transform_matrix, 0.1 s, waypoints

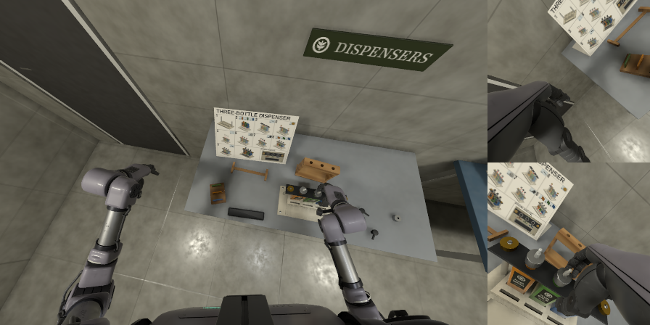R 331 -360 162, 1 0 -100, 97 -24 1, 49, tips 15 18 124, 24 84 126, 5 79 126, -11 40 66, -27 38 59. L 395 404 240, -22 22 -95, -92 26 28, 96, tips 15 12 123, 26 -105 124, 5 -106 125, -16 -106 122, -40 -102 103. Base. Camera 216 -2 917, 36 -1 -93, -3 -100 0
right matrix: 0.242 0.970 0.009 0.331 0.970 -0.242 0.000 -0.360 0.002 0.008 -1.000 0.162; gripper: 0.049; thumb: 0.015 0.018 0.124; index: 0.024 0.084 0.126; middle: 0.005 0.079 0.126; ring: -0.011 0.040 0.066; little: -0.027 0.038 0.059
left matrix: -0.310 -0.924 -0.222 0.395 -0.940 0.262 0.221 0.404 -0.146 0.277 -0.950 0.240; gripper: 0.096; thumb: 0.015 0.012 0.123; index: 0.026 -0.105 0.124; middle: 0.005 -0.106 0.125; ring: -0.016 -0.106 0.122; little: -0.040 -0.102 0.103
base: 0.000 0.000 0.000

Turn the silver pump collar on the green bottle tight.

right matrix: 0.247 0.969 0.004 0.332 0.969 -0.247 0.006 -0.377 0.007 0.003 -1.000 0.160; gripper: 0.044; thumb: 0.016 0.018 0.124; index: 0.023 0.076 0.125; middle: 0.005 0.076 0.126
left matrix: -0.307 -0.927 -0.215 0.394 -0.940 0.260 0.221 0.404 -0.149 0.270 -0.951 0.240
